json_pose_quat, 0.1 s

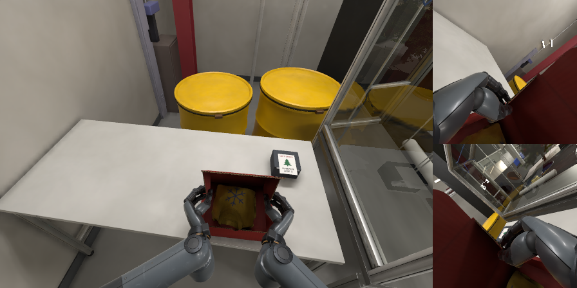R 471 -132 183, 91 40 -14, 39 -92 -10, 6, tips 17 36 123, 25 59 125, 6 58 125, -13 54 120. L 466 82 180, 90 -41 -15, -40 -91 11, 5, tips 18 -38 123, 25 -60 125, 6 -59 125, -13 -52 121. Base. Head 7 46. Camera 130 9 769, 69 8 -72, 12 -99 0
{"right": {"position": [0.471, -0.132, 0.183], "rotation": [0.165, -0.747, -0.120, -0.633], "gripper": 0.006, "thumb": [0.017, 0.036, 0.123], "index": [0.025, 0.059, 0.125], "middle": [0.006, 0.058, 0.125], "ring": [-0.013, 0.054, 0.120]}, "left": {"position": [0.466, 0.082, 0.180], "rotation": [0.176, 0.748, -0.119, 0.628], "gripper": 0.005, "thumb": [0.018, -0.038, 0.123], "index": [0.025, -0.060, 0.125], "middle": [0.006, -0.059, 0.125], "ring": [-0.013, -0.052, 0.121]}, "base": [0.000, 0.000, 0.000], "head": [0.119, 0.800]}

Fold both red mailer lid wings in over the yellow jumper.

{"right": {"position": [0.467, -0.129, 0.177], "rotation": [0.174, -0.748, -0.123, -0.628], "gripper": 0.000, "thumb": [0.019, 0.046, 0.121], "index": [0.024, 0.050, 0.122], "middle": [0.006, 0.051, 0.121]}, "left": {"position": [0.464, 0.079, 0.174], "rotation": [0.186, 0.749, -0.122, 0.624], "gripper": 0.000, "thumb": [0.020, -0.047, 0.120], "index": [0.024, -0.050, 0.122], "middle": [0.006, -0.055, 0.123], "ring": [-0.013, -0.052, 0.120]}}
